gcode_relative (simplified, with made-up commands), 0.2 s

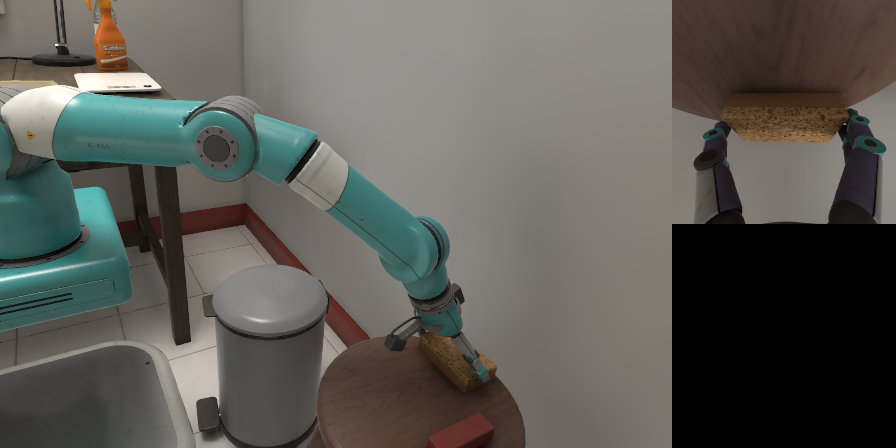R 589 -335 478, 47 -5 -88, 1 100 -6, 106, tips 0 -63 122, 10 64 122, -10 63 122. Camera 127 -702 956, 48 76 -44, 86 -50 7

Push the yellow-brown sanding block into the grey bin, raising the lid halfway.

G91 G1 X2.6 Y0.2 Z-3.4
M100 (thumb) 0.0 -2.1 -1.1
M100 (index) 0.0 -3.1 0.4
M100 (middle) 0.0 -4.4 0.3
